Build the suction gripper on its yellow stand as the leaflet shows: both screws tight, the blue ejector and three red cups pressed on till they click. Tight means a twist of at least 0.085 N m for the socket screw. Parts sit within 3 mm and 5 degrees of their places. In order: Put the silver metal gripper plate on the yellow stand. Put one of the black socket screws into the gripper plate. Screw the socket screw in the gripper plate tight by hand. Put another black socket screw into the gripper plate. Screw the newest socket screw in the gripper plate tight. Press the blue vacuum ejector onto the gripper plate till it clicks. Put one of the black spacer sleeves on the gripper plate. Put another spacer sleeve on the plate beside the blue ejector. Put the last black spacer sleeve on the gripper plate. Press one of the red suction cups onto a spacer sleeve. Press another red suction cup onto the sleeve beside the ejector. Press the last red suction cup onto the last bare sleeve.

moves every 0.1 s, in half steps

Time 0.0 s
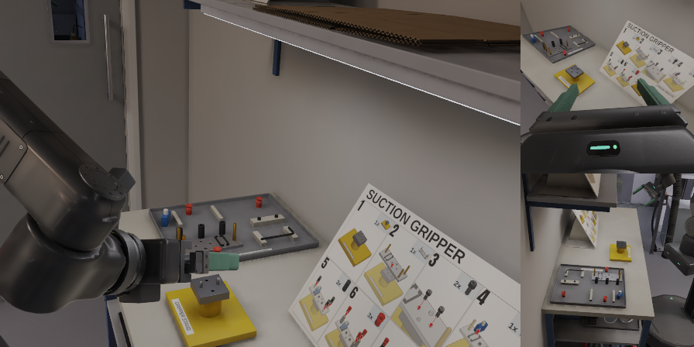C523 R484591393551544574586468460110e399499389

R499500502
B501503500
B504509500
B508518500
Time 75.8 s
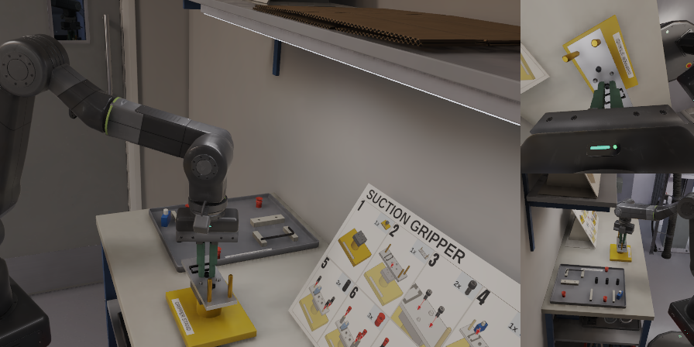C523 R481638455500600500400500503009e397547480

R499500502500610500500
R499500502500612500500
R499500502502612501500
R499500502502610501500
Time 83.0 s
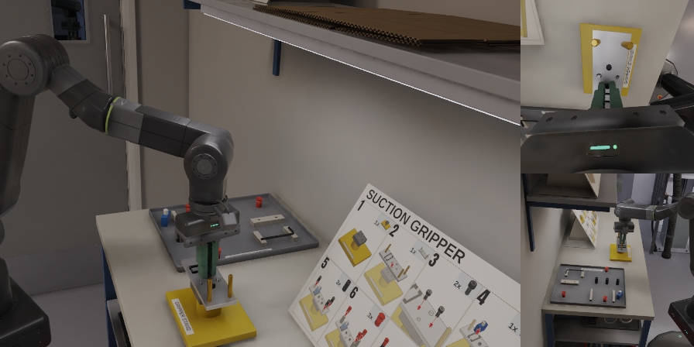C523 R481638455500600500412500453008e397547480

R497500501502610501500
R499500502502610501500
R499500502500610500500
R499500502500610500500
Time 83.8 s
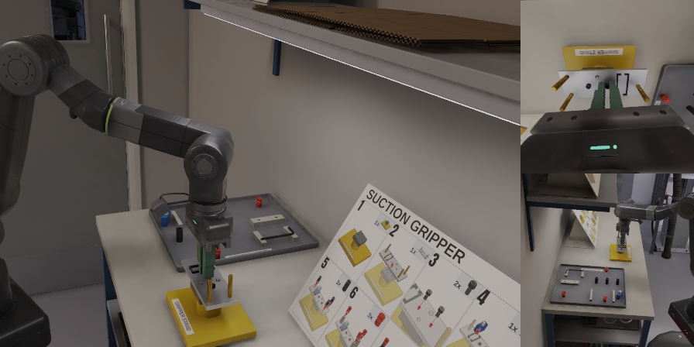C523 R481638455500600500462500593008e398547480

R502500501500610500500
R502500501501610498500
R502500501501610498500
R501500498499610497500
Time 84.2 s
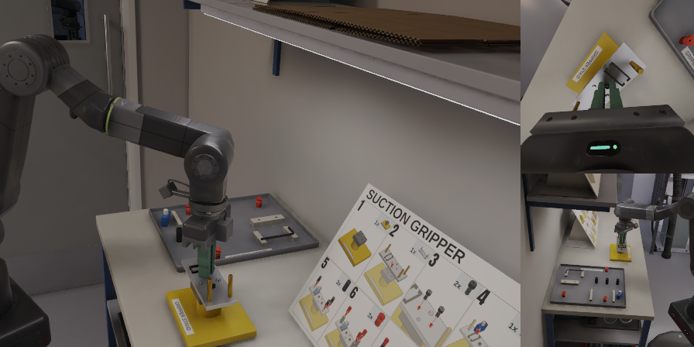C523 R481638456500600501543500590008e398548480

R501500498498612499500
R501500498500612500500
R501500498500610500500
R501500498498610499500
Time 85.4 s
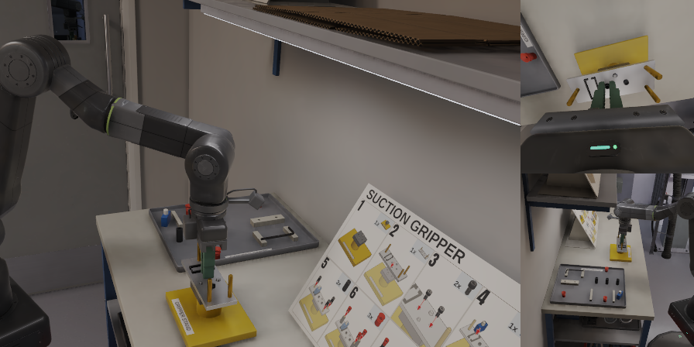C523 R481638455500600501521501402008e398548480

R496496498498542499500
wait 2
R498496499500500500510
R498496499500500500506
hold
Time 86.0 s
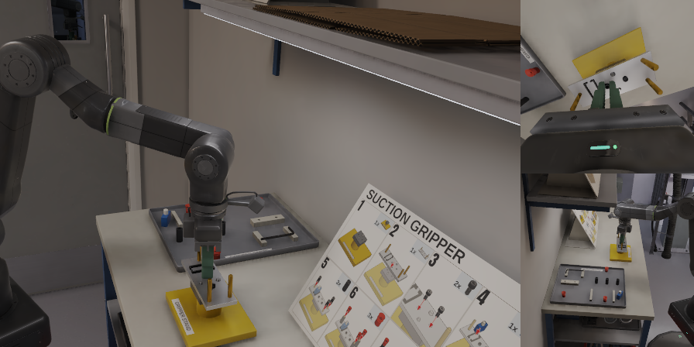C523 R481638455500600501510501400008e398548480

hold
hold
hold
R497498501500492500500
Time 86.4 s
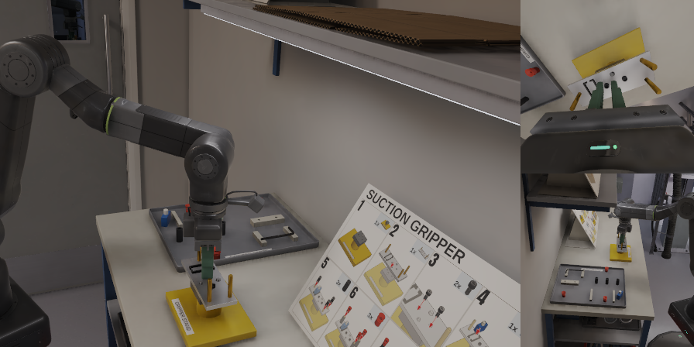C523 R481638455500600501510501401014e398547480

R497498501500456500500
R497498501500418500500
R497500501498400499500
R497500501498396499500
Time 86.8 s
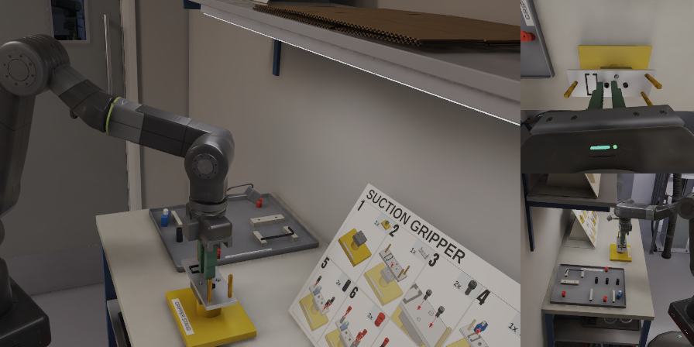C523 R481637455500600500550500413014e398547480

R497498501500396500500
R497498501500396500500
R500498500500396500500
R499498502500396500500
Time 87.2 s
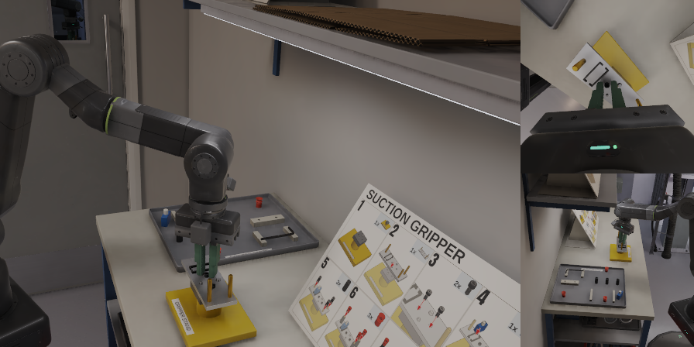C523 R481637455500600500597500474014e397547480

R497500501500396500500
R497498501500396500500
R498498499500396500500
R498500499500396500500
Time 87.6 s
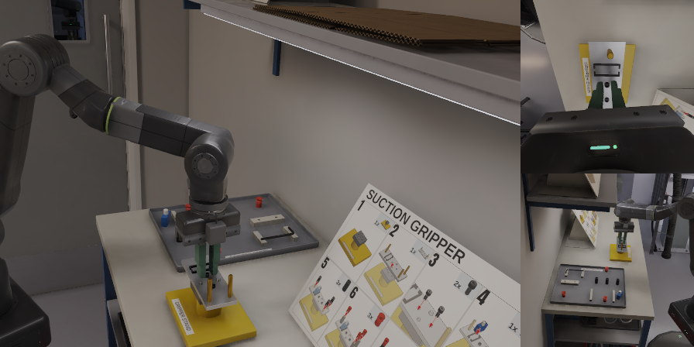C523 R481637455500600500581500558014e398547480

R497500501500396500500
R497498501500396500500
R497498501500396500500
R499498502500396500500
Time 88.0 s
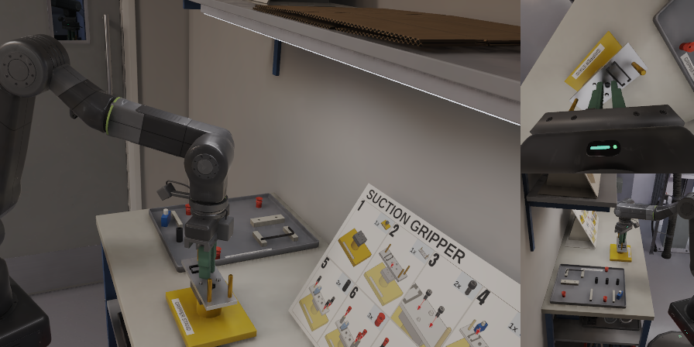C523 R481638455500600500516500599014e398547480

R499498502500396500500
R498498499499396497500
R498498499499398497500
R497498501500398500500
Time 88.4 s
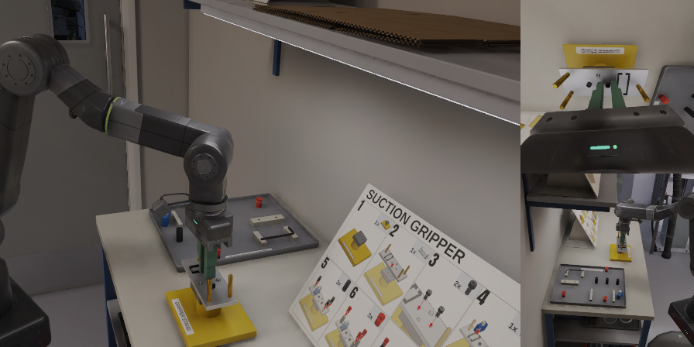C523 R481637455501600500442500581014e397547480

R497500501499396502500
R497500501500396500500
R497498501501396498500
R497498501499396497500
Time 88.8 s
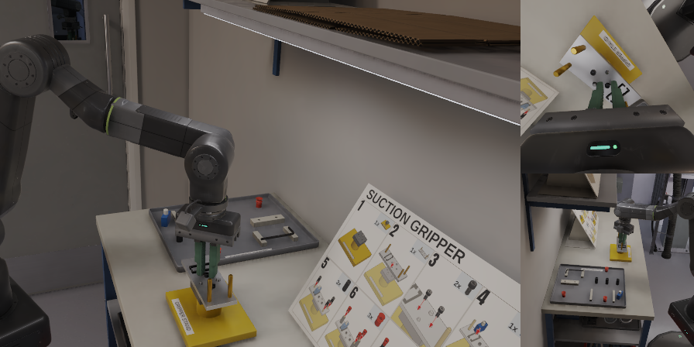C523 R481638455500600501401500516014e398547480

R498498499498396499500
R500498500500396500500
R500498500500396500500
R497498501498404499500
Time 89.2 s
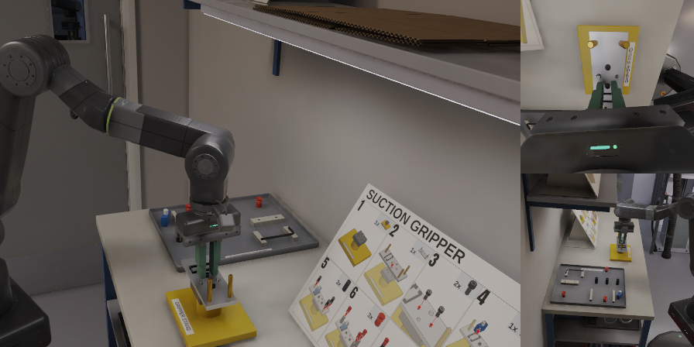C523 R481638455500600501419500441014e398548480

R497502501498440499500
R497504501500478500500
hold
hold
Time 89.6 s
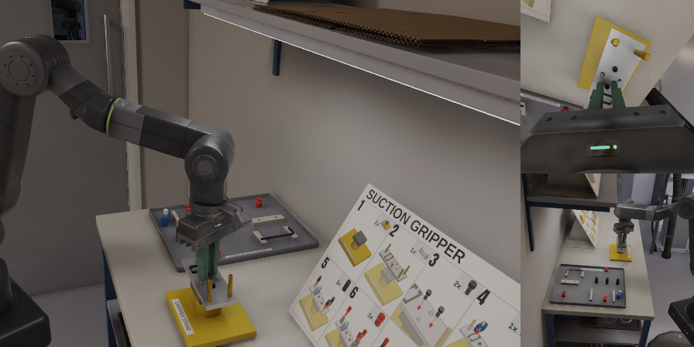C523 R481638455500600500438500422014e398548480

R497498501501502498486
hold
R498500499500500500500
hold
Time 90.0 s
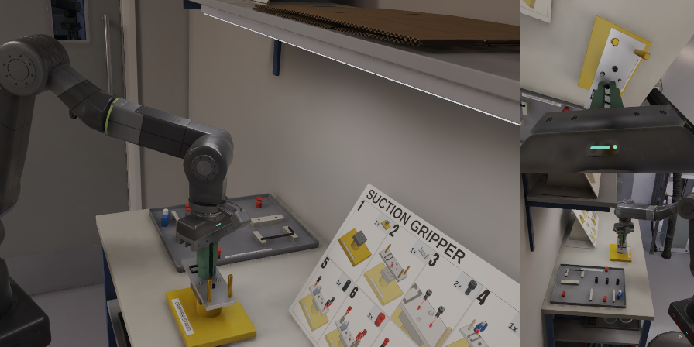C523 R481638455500600501437501422008e398547480

R498500499500508500500
R498500499500544500500
R497500501500584500500
R497500501500602500500
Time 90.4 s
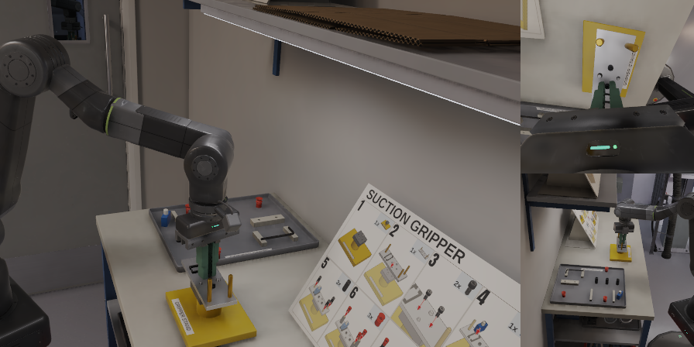C523 R481638455500600501416501446008e398547480

R497500501500606500500
R499500502500606500500
R499500502500606500500
R499500502502606501500
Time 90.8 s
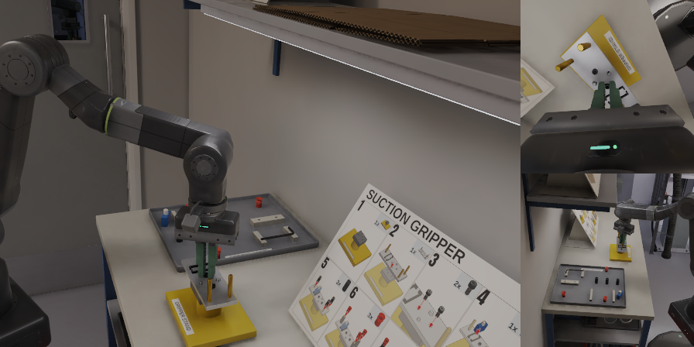C523 R481638455500600500403500523008e398547480

R499500502502606501500
R499500502500604500500
R500500500500604500500
R502500501500606500500
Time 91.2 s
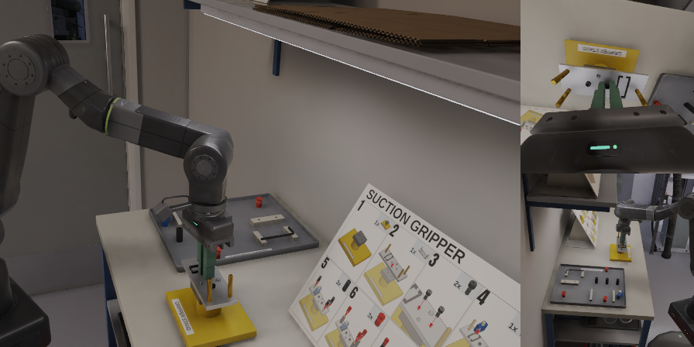C523 R481638455500600500448500585008e398547480

R502500501500606500500
R502500501500606500500
R502500501501606498500
R501500498499606497500
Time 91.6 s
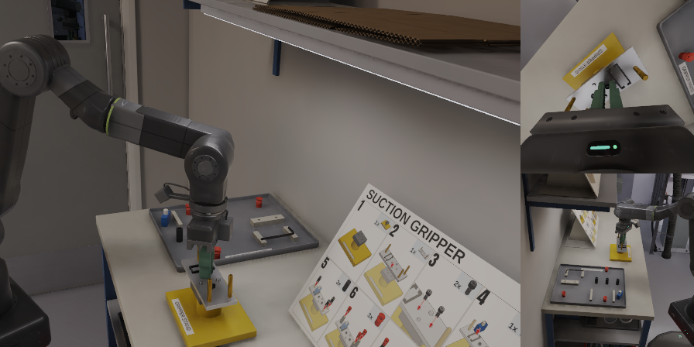C523 R481638456499600501525499597008e398548480

R501500498498606499500
R501500498500606500500
R501500498500604500500
R501500498498604499500
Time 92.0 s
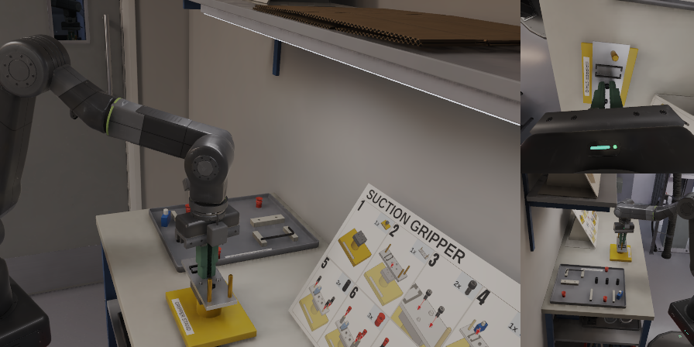C523 R481638456499600501587500549008e398548480

R501500498498606499500
R499500497498606499500
R499500497498606499500
R499500497498606499500
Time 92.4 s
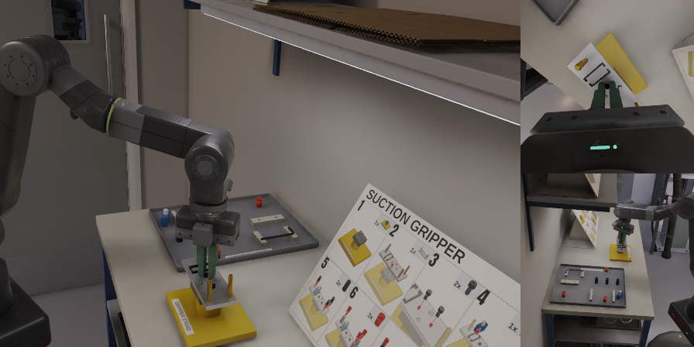C523 R481638456500600501596501472008e398548480

R499500497500606500500
R499500497500606500500
R498500499498598499500
R498500499498560499500
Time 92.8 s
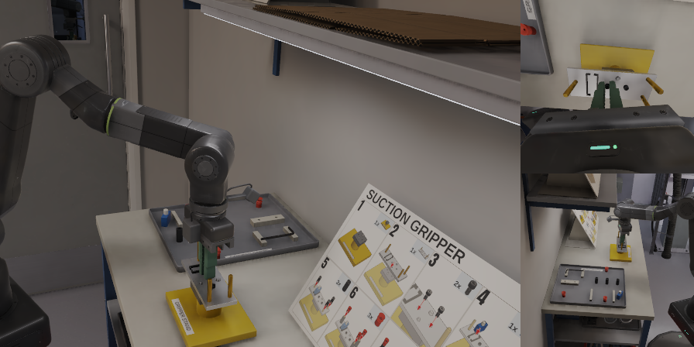C523 R481638456500600501549501413008e398548480

R496500498500522500500
hold
hold
R496500498498498499510
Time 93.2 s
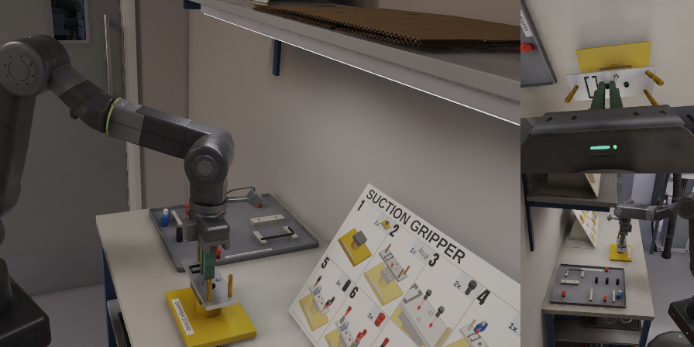C523 R481638456500600501540501408008e398548480

R496500498498498499506
hold
hold
hold
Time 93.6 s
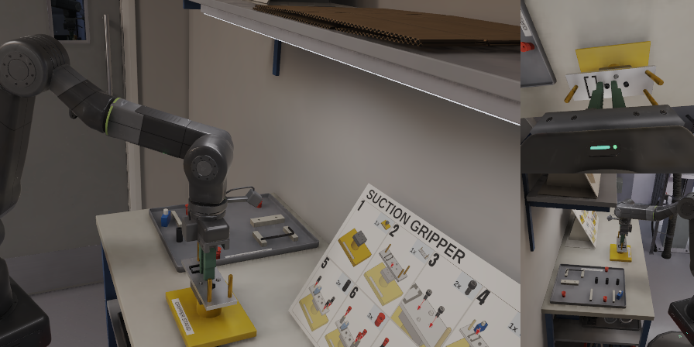C523 R481638455501600500540500408014e398547480

hold
R499498502
R499494502
R497492501500492500500
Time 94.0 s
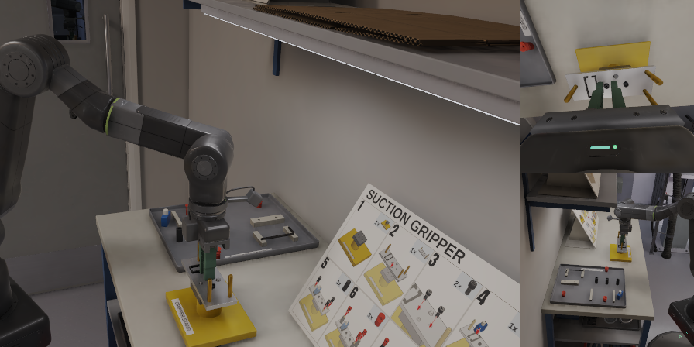C523 R481638455500600500541500409014e398547480

R497494501500456500500
R497496501500416500500
R500498500500398500500
R500498500500396500500
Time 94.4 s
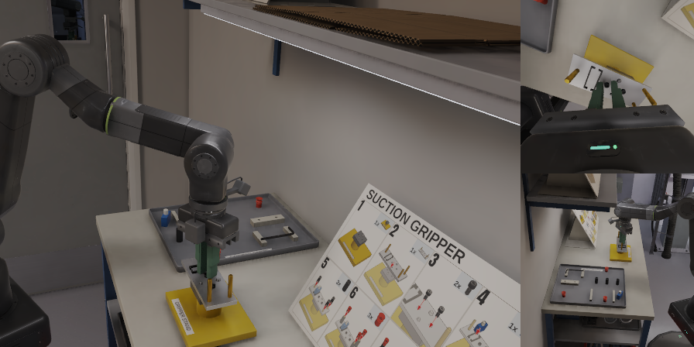C523 R481637455500600500586500449014e397547480

R497500501500396500500
R497498501500394500500
R497498501500394500500
R498498499500394500500
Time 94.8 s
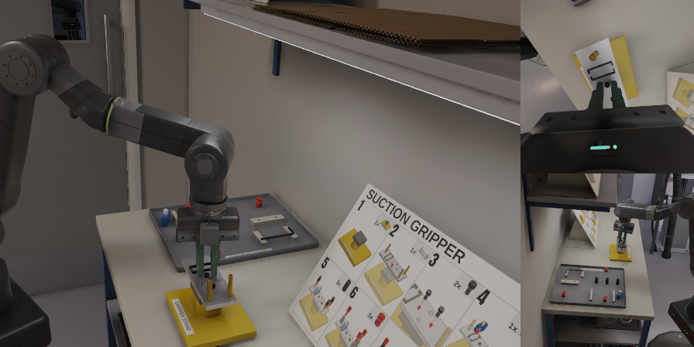C523 R481638455500600500596500526014e398547480

R497500501500394500500
R499500502501394498500
R499498502501394498500
R498498499498396499500
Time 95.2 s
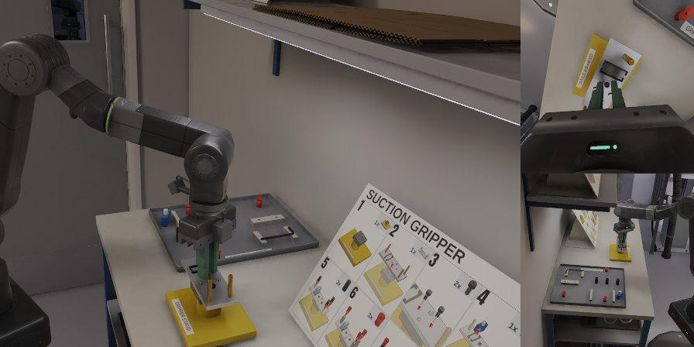C523 R481638455500600501548499588014e398547480

R498498499498396499500
R497498501500394500500
R497498501500394500500
R497498501500394500500
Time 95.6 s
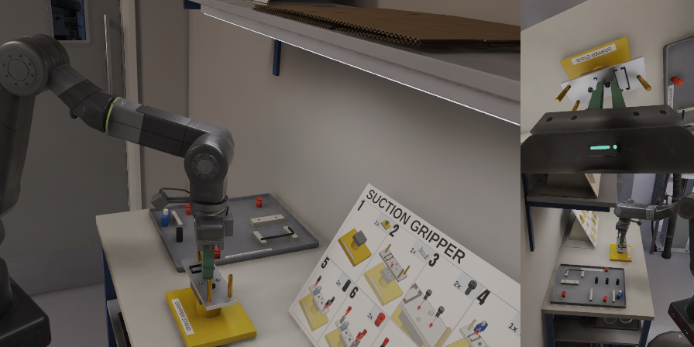C523 R481637455500600501471499596014e398547480

R497500501498394499500
R499500502498394499500
R499498502500396500500
R498498499500396500500
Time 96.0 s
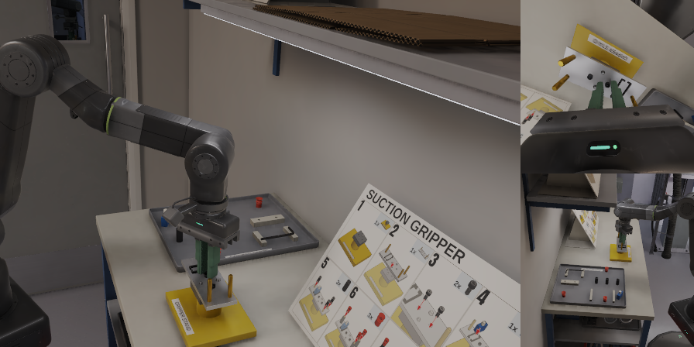C523 R481638455500600500411500546014e398547480

R498498499500394500500
R497498501500394500500
R497498501501394498500
R497498501501394498500
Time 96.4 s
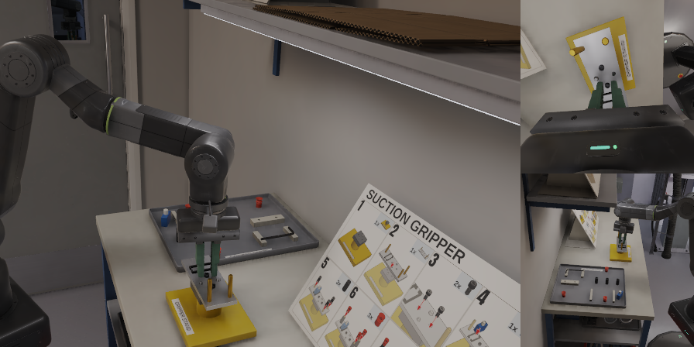C523 R481637455500600501405500468014e398547480

R498498499498394499500
R500500500498402499500
R499504502500440500500
R497506501500480500500
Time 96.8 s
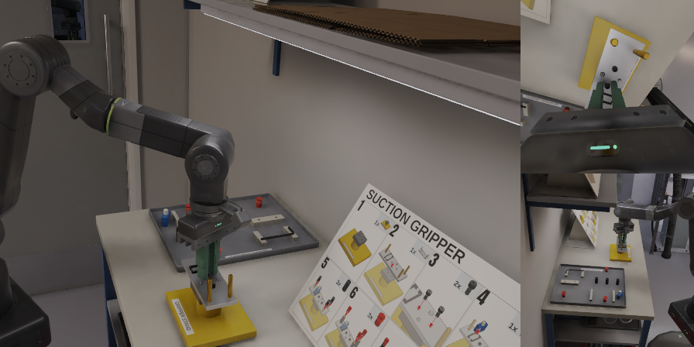C523 R481638455500600500437500422014e398548480

hold
hold
R497498501500500500486
hold
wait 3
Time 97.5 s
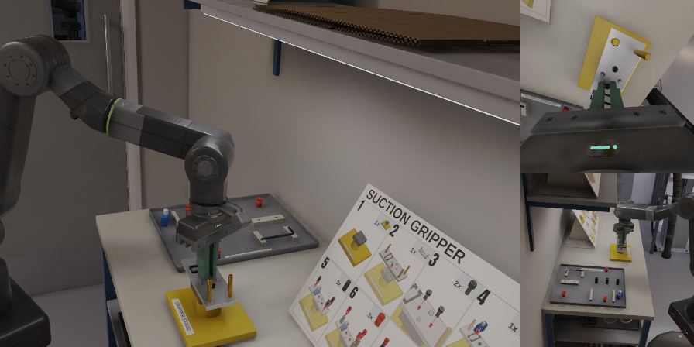C523 R481638455500600500437500422009e398548480

hold
R498498499500508500500
R497500501500544500500
R497500501500584500500
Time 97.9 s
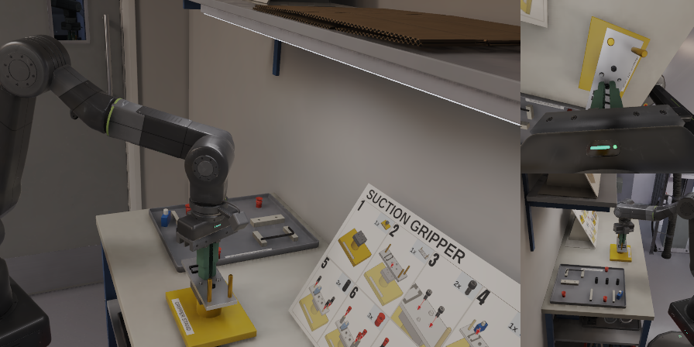C523 R481638455500600500427500432008e398548480

R497500501500602500500
R497500501500604500500
R499500502500604500500
R499500502500606500500
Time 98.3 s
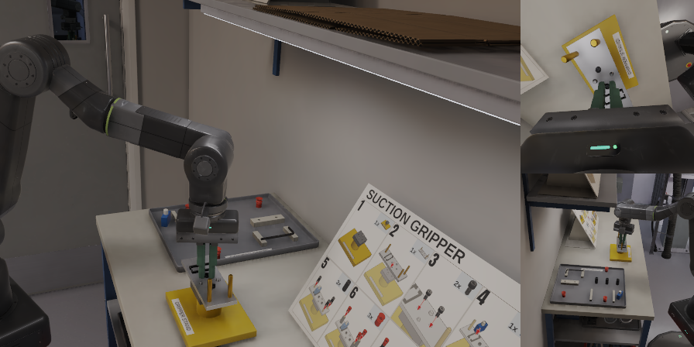C523 R481638455500600500400500503008e398548480

R499500502500606500500
R499500502500606500500
R499500502500606500500
R500500500500606500500
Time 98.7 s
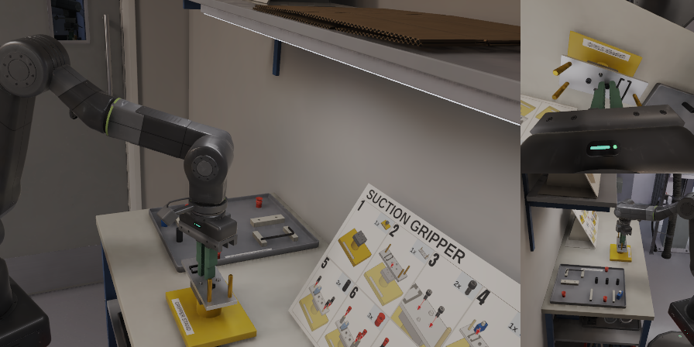C523 R481638455500600500433500574008e398548480

R500500500501604498500
R502500501501604498500
R502500501500606500500
R502498501500606500500
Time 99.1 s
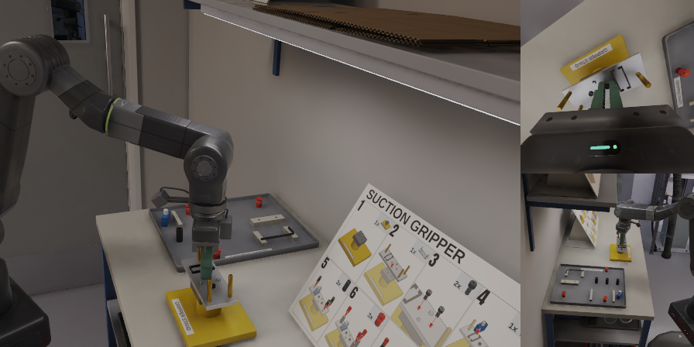C523 R481638455500600500496500600008e398548480

R500498500500606500500
R501498498499606497500
R501498498499606497500
R501498498500606500500
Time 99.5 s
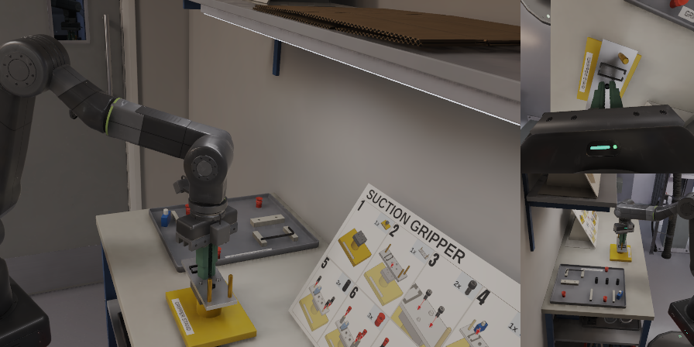C523 R481638456500600501575500566008e398548480

R501498498500606500500
R501500498498606499500
R500500500498606499500
R499500502500606500500
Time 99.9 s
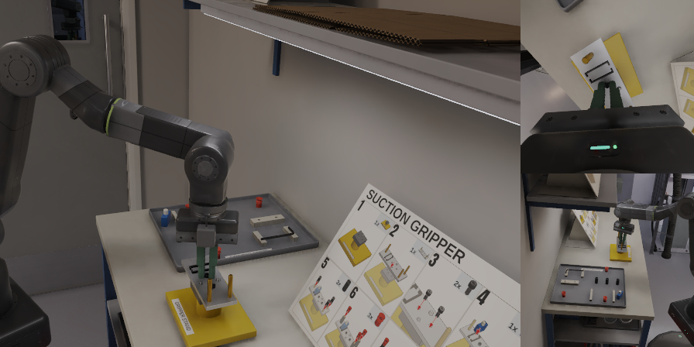C523 R481638455500600500600500492009e398548480

R499500502500606500500
R500500500500606500500
R500500500501608498500
R500500500498600499500
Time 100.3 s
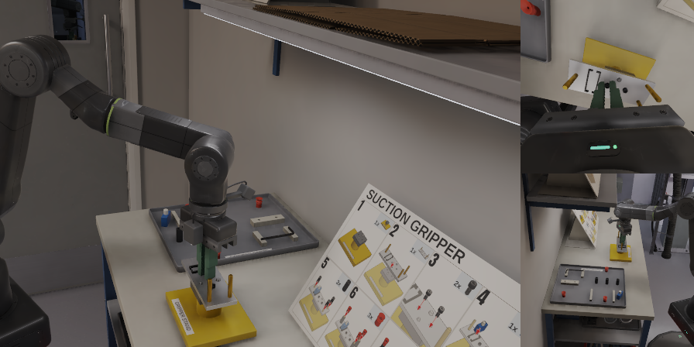C523 R481638455500600501564501423009e398548480

R500500500498562499500
R500500500500522500500
hold
hold
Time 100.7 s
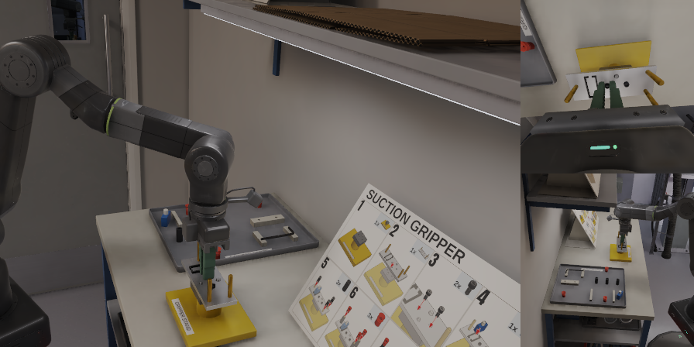C523 R481638455500600501540501408008e398548480

R498500499498500499510
R498500499498500499506
hold
R498500499501498498500
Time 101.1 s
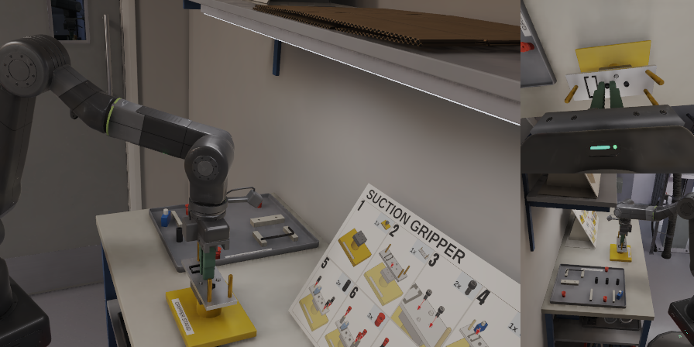C523 R481638455500600500540500408014e398548480

hold
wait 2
R499498502
hold
hold
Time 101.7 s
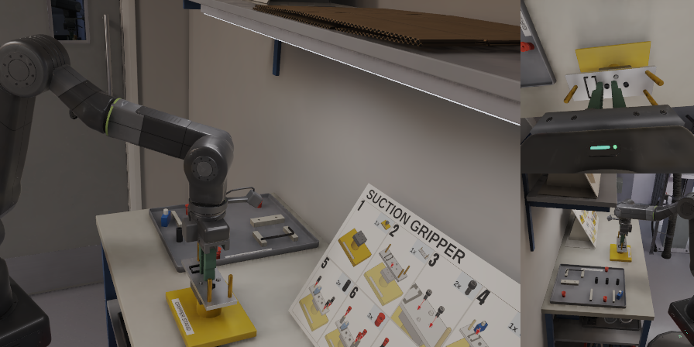C523 R481639455500600501540500408014e398548480

hold
hold
R497476501
R496450503
R494424512501496498500
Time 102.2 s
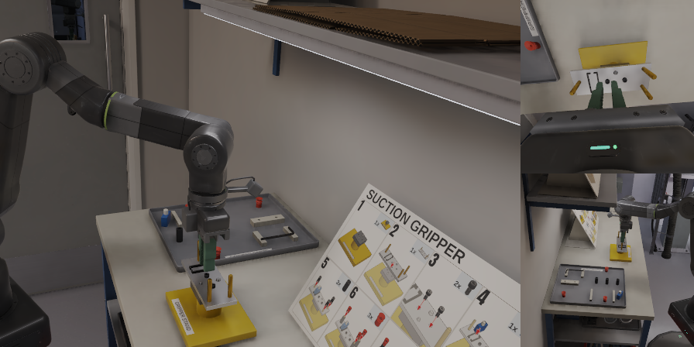C523 R481632456501600501541500409014e396547481

R489412526504490497517
R478426551510482494500
R467456575514474491500
R463486589516470490500
